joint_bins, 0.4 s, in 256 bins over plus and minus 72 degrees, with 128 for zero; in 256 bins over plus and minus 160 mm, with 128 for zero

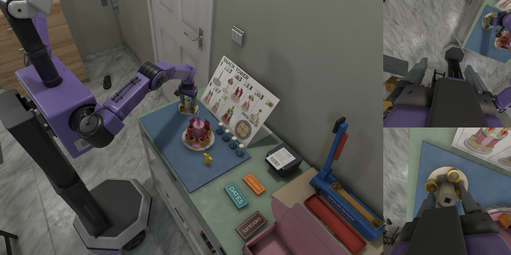R joints 107 -10 14 55 4 -62 17, 619 -96 56, 0 0 -100, 35 -94 0, 62. L joints 157 34 55 78 16 -144 93, 443 227 543, 0 0 -100, 0 -100 0, 94. Torso joints 790. Base. Camera -56 -882 1056, 43 48 -76, 74 -67 0

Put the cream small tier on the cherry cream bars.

128 128 128 128 128 128 128 59 128 128 128 128 128 128 128 255 128 128 128 128
